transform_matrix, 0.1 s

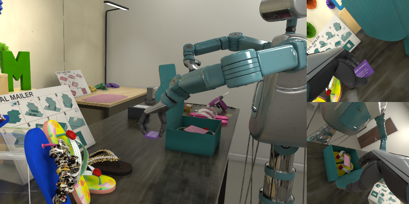R 478 -195 1161, 14 23 -96, -57 81 11, 71, tips 15 4 124, 21 90 125, 4 90 125. L 498 306 1022, 1 0 -100, -100 4 -1, 45, tips 15 -17 124, 21 -77 125, 4 -77 125. Base. Camera 156 1267 1337, 33 -92 -19, -94 -35 4
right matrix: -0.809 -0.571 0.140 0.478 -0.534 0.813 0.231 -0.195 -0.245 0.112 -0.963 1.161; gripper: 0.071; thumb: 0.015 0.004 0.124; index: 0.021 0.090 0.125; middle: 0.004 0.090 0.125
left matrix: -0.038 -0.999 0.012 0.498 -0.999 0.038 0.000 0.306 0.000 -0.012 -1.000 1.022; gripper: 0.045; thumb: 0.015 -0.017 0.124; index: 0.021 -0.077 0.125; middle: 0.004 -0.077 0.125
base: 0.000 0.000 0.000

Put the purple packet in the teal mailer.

right matrix: -0.809 -0.571 0.140 0.478 -0.534 0.814 0.230 -0.195 -0.245 0.111 -0.963 1.161
left matrix: -0.065 -0.998 0.002 0.449 -0.998 0.065 -0.002 0.283 0.002 -0.003 -1.000 1.034; gripper: 0.030; thumb: 0.016 -0.026 0.123; index: 0.021 -0.070 0.125; middle: 0.004 -0.073 0.125
